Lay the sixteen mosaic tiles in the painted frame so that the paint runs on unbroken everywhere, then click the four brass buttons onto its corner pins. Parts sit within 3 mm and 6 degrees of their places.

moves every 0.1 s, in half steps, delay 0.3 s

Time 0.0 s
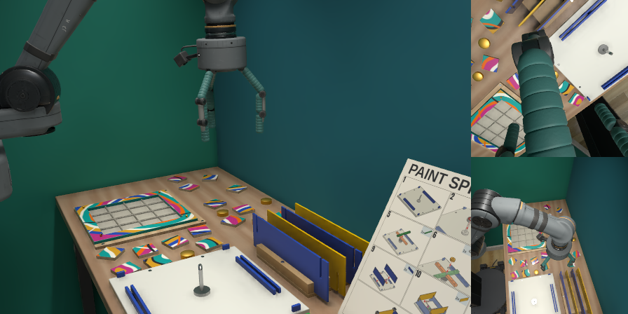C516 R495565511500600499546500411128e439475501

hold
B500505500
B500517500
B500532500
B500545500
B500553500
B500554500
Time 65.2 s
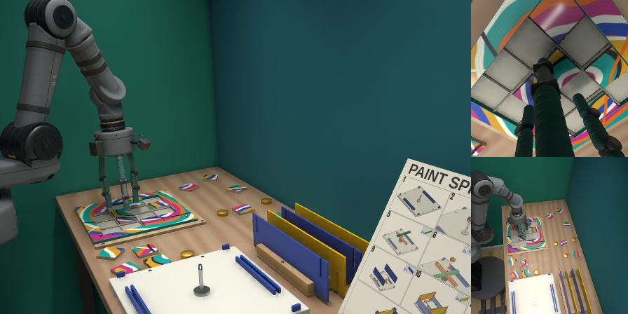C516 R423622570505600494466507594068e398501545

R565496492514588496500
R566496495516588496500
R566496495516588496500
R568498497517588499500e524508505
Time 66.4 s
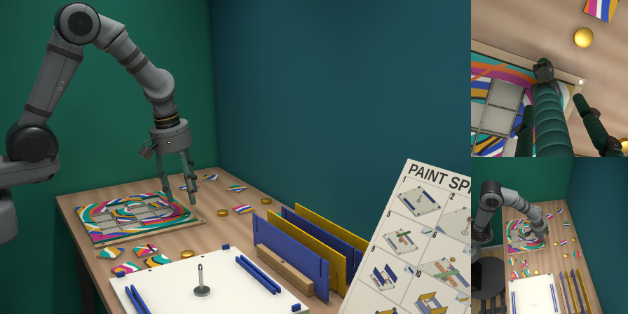C516 R466618566514598511599486493068e415506541

R586502498525586507500
R588502497524586509500
R590504493526586512500
R590506491528584512500
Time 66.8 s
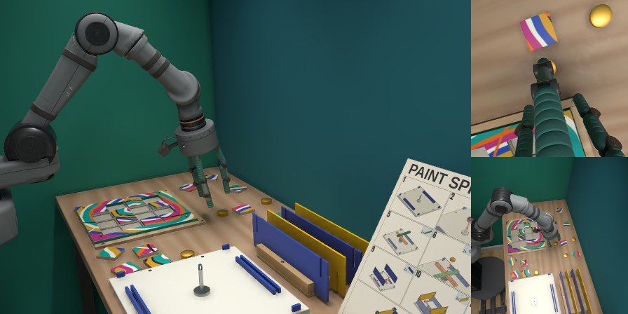C516 R486619566518597517567501426068e428514539

R593506490528584512500
R591506487529584515500
R590508485529582515500
R580510484525572514500
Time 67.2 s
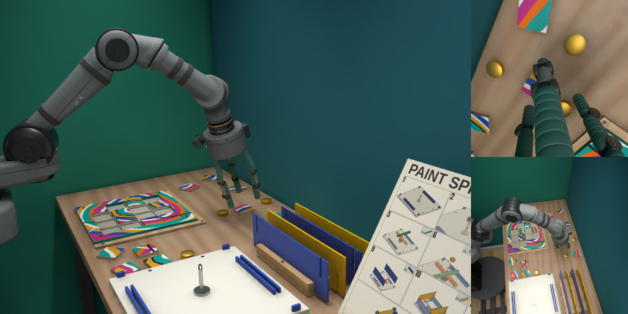C516 R503620565521595522515519403068e437521538

R564510488521558513500
R540510493515536506500
R521510498508518502500
R508506500
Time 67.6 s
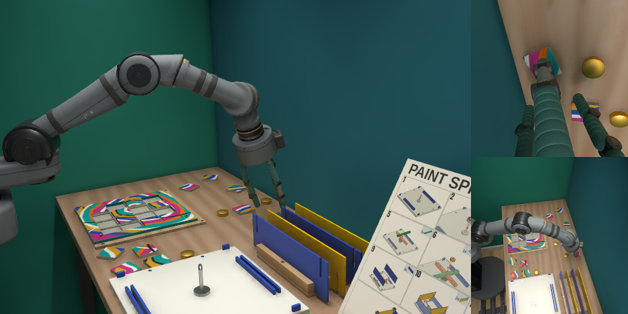C516 R524622561524593527450536421068e451539532

R502502501501502498500
hold
R500500500500500500500
hold
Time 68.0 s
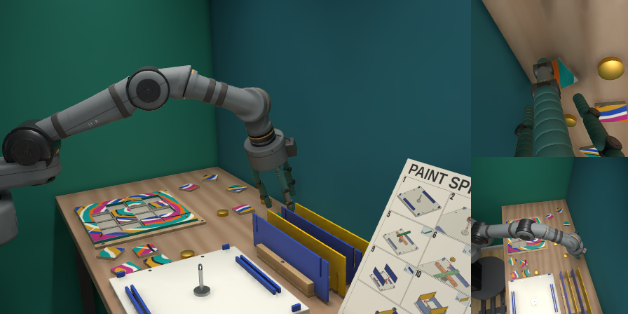C516 R528624560525592529439538431068e453542531

hold
R500510500
R500520500500498500500
R502524501
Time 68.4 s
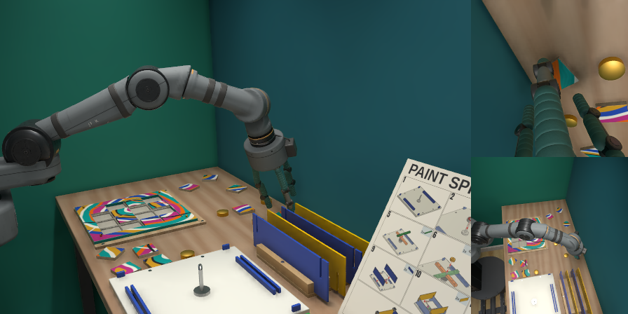C516 R528624560526592529439539431068e452541531

R502520501
R499514502
R500508500
R500504500
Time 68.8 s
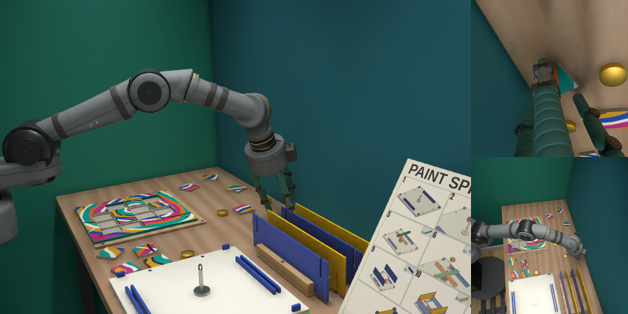C516 R528627560525592529440539430068e453543531

hold
hold
R500500500500500500486
hold
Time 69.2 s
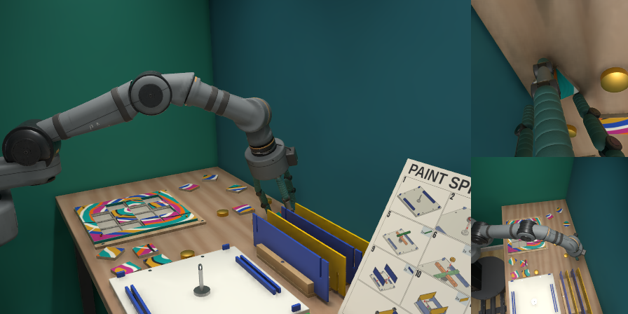C516 R528629560526592529440539430068e453544531

hold
hold
hold
hold
hold
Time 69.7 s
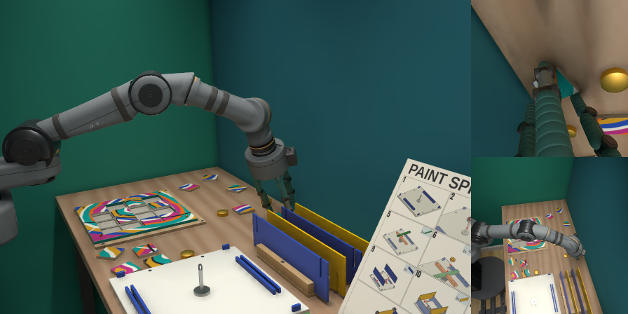C516 R528629560526592529440539430057e453544531

hold
R500492500
R498484501
R492478500500498500500
R482474499500494500500
R457466496500484500500
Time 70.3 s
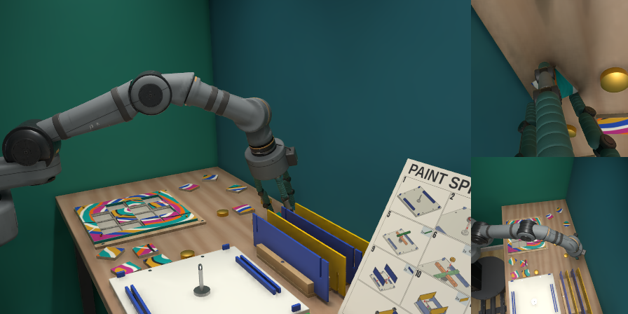C516 R528629560525592529440539430056e453544531

R429460493500476500500
R405462489500468500500
R388470490499460502500
R381482487499458502500
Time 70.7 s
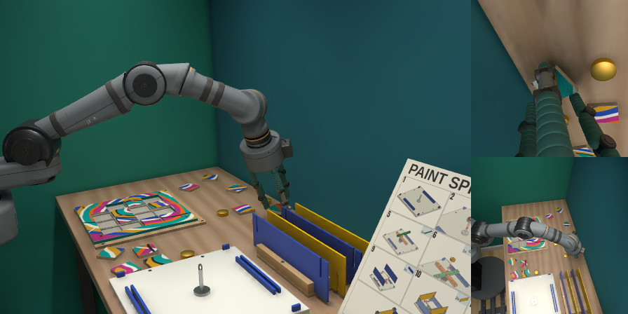C516 R522622560523592531446539426056e447532530

R381490487499458502500
R381496487499458504500
R380500489499458504500
R381504487499460504500
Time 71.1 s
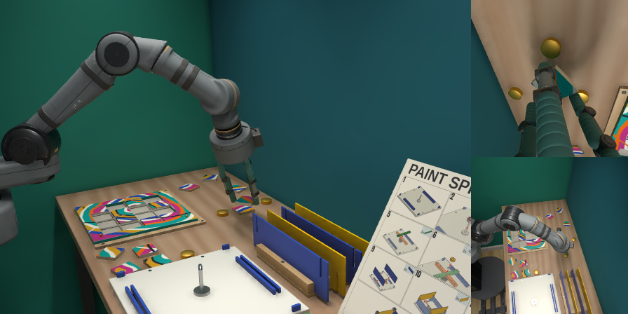C516 R501616558516592536466539415056e437520528

R381506487499458504500
R380508489499458504500
R380510489499458504500
R381514487499458504500
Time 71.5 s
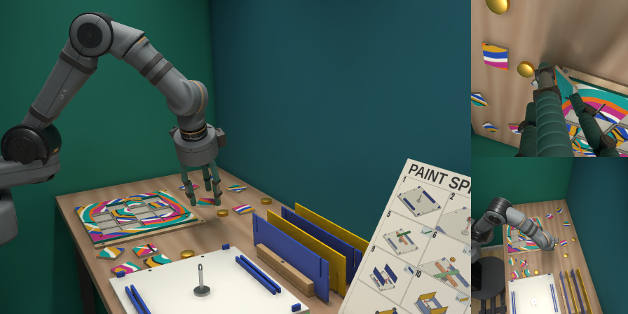C516 R472616555503592539496539408056e423509526

R383516486499458504500
R397518488499464502500
R415518491499470502500
R445518494499480504500
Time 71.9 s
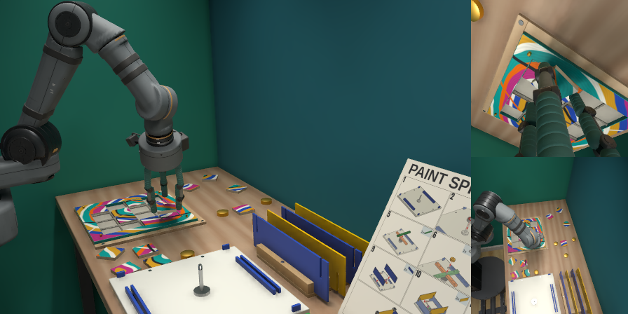C516 R449618553492592538521539410056e416505526

R472518496499490504500
R488512498499496502500
hold
hold
